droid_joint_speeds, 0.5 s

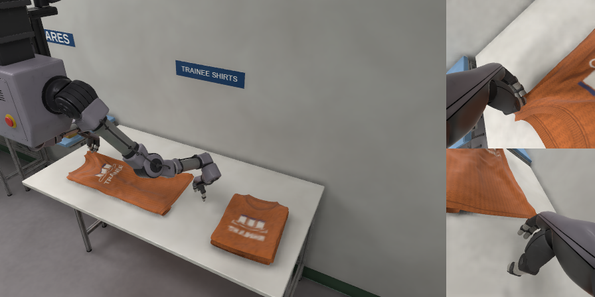R joints 19 24 51 63 -65 -85, 470 -405 848, 1 0 -100, 58 82 0, 66, tips 15 6 124, 24 87 125, 5 88 125, -14 87 122, -37 88 109. L joints 9 8 74 9 -60 -3, 479 337 869, -24 0 -97, -97 0 24, 0, tips 15 -43 122, 21 -58 125, 5 -57 125, -11 -53 122, -29 -53 109. Torso joints 660. Base. Camera -583 -1060 1900, 76 38 -53, 46 -89 2

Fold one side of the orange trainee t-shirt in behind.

[-0.07, -0.05, 0.20, -0.10, 0.05, 0.25, 0.25, 0.000, -0.005, 0.000, 0.000, 0.006, 0.000, 0.000, 0.005, 0.001, 0.000, 0.006, 0.000, -0.001, 0.004, -0.002, 0.00, 0.00, 0.00, 0.00, 0.00, 0.00, 1.00, 0.000, 0.000, 0.000, 0.000, 0.000, 0.000, 0.000, 0.000, 0.000, 0.000, 0.000, 0.000, 0.000, 0.000, 0.000, 0.000, 0.000, 0.000, 0.000]
